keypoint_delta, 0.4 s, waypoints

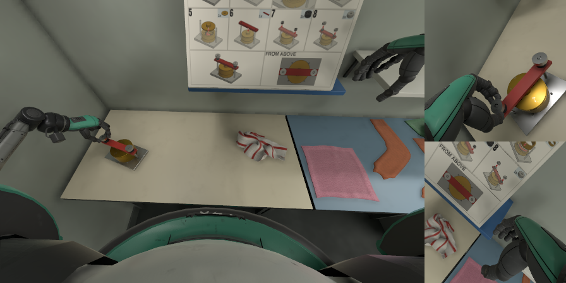R 394 237 325, -1 100 0, -14 0 99, 65, tips 15 7 124, 21 86 126, 4 86 125, -13 87 122, -28 89 109. L -473 537 378, -1 100 0, -62 -1 -78, 21, tips 14 -29 124, 23 -65 125, 5 -64 125, -10 -42 57, -22 -41 51. Base. Head 2 55. Camera 1431, 0 83 55, 100 0 0

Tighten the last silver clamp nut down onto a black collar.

R501500500t500500500i500500500m500500500r500501500l500500500 L502499500508499514494499488t501483495i499508498m500506498r500500500l500500500 B500500500 E502501
